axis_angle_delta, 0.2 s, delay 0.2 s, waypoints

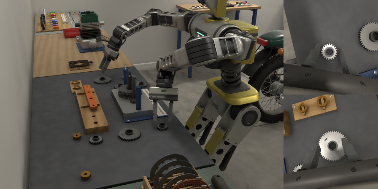R 510 -328 72, 50 1 -86, 1 -100 -1, 51. L 360 227 43, 20 46 -87, 91 -41 0, 46. Base. Camera 710 1248 648, -23 -88 -42, -97 26 -1

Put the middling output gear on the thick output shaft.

right position: 0.0 0.0 0.1
left position: 0.0 0.1 -1.7; rotation: 0.94 0.19 -0.29 0.2; gripper: 0.6
base: -0.1 0.0 0.0
